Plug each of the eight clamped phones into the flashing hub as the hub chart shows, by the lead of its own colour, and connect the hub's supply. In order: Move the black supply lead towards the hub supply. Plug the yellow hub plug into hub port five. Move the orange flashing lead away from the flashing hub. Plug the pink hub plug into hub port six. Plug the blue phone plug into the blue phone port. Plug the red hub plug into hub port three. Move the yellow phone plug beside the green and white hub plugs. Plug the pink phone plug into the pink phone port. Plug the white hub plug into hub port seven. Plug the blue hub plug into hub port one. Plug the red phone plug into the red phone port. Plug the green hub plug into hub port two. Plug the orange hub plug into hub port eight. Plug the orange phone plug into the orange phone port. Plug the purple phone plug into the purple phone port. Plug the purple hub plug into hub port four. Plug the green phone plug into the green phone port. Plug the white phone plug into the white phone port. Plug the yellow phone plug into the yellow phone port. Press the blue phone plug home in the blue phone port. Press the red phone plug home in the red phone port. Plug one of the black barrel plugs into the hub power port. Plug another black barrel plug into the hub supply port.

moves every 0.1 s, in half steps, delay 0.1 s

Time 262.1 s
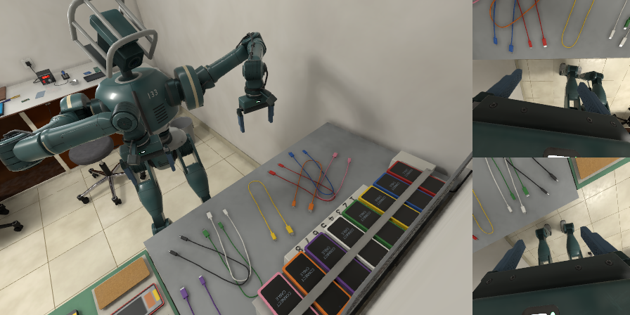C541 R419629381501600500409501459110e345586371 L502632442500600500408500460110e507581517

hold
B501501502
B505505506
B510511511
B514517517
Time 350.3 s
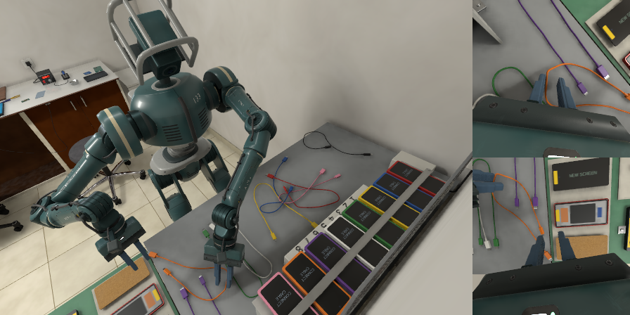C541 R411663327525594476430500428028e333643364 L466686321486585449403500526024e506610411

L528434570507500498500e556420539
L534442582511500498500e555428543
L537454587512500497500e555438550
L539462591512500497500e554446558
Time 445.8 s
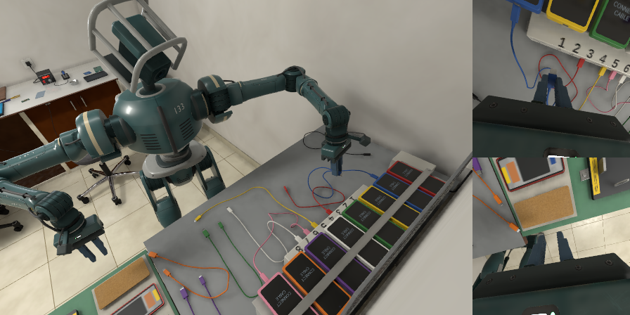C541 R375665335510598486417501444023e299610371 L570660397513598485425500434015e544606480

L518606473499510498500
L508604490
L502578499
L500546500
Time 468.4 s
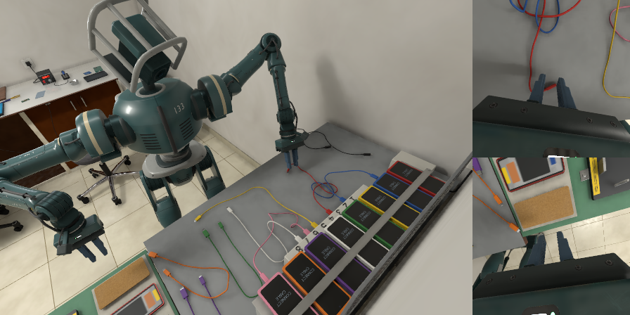C541 R375665335510598485417500444023e299610371 L537683434511591461411492456024e523583511

L502486499510500493500
L500490500
L500494500
hold
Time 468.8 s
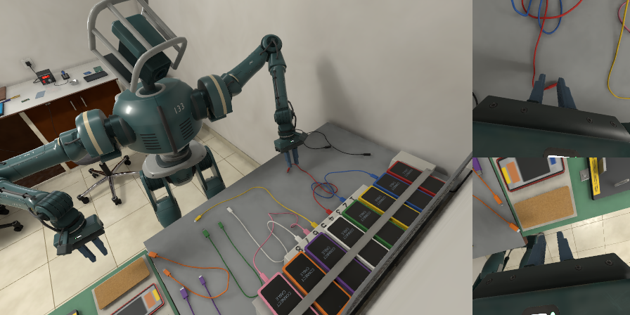C541 R375665335510598485417501444023e299610371 L538681434516594470411501455024e524584510

hold
L495500503500508500500
L491500508500522500500
L490500507501540502500
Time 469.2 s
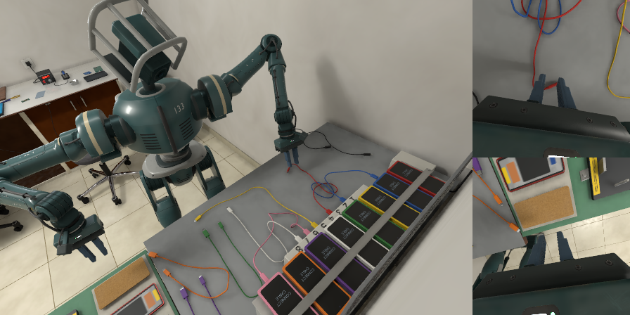C541 R375665335510598486417501444023e299610371 L537680434515594469409501457024e523583511

L493500504501556502500e498468482
L497500502500564500500e500480486
L499498503500566500500e498512508
L497498502500564500500
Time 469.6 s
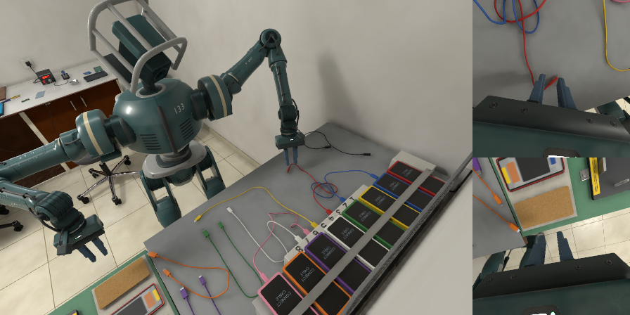C541 R375665335510598486417501444023e299610371 L536680435502594466400500493024e522578508

L494500502501562502500e506536516
L494502502501554502500
L494500502500536500500
L493500504500520500500
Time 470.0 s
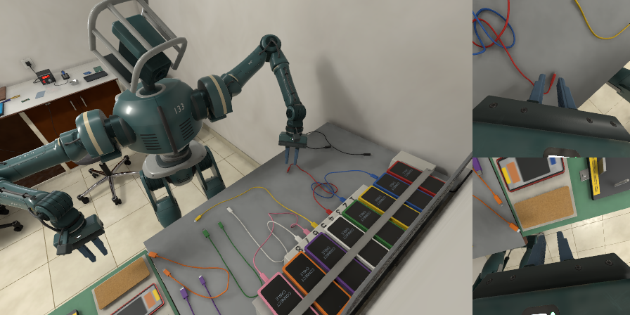C541 R375665335510598485417501444023e299610371 L535680436486594469408500540024e523585511

L492500506
L496500505
L498500504
L498500501
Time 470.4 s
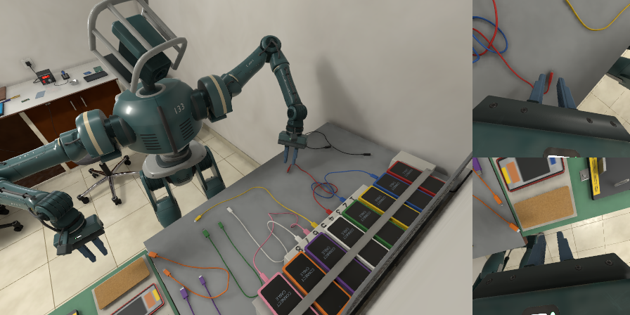C541 R375665335510598485417501444023e299610371 L534680437484594469411500545024e523585512

hold
hold
L497510499487502506497
L497518499471502514496
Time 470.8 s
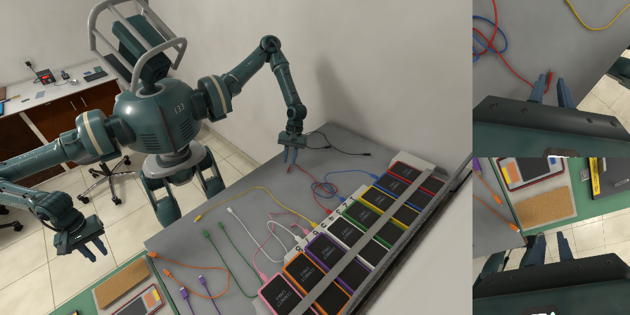C541 R375665335510598486417501444023e299610371 L533681437482593467411499545024e522585512

L500524500457502522500
L501528502449502524500
L500530500460502519500
L499530498478502510497
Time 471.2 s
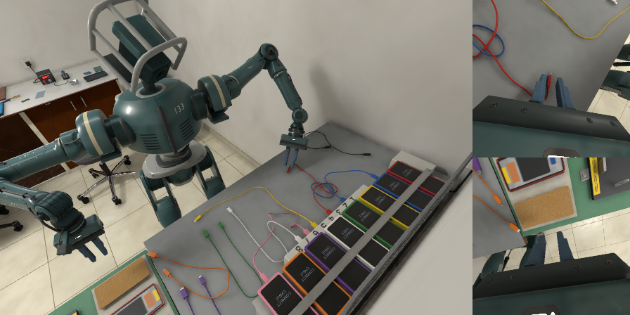C541 R375665335511598486417501444023e299610371 L534686437470576442411500546020e520594518

L497522499
L500508500498500501497
L501500502500500500500
L500500500500500500497
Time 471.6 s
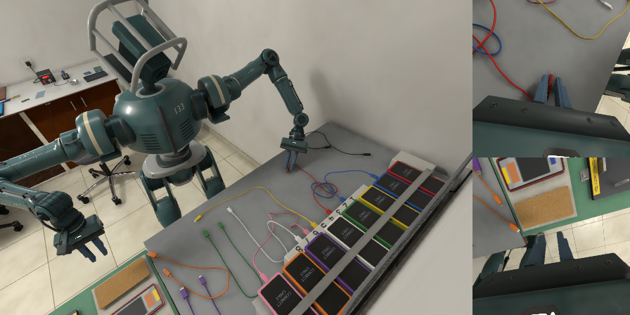C541 R375665335510598485417501444023e299610371 L533689436467571437411500547014e521600518

hold
L500500500500500500497
hold
hold
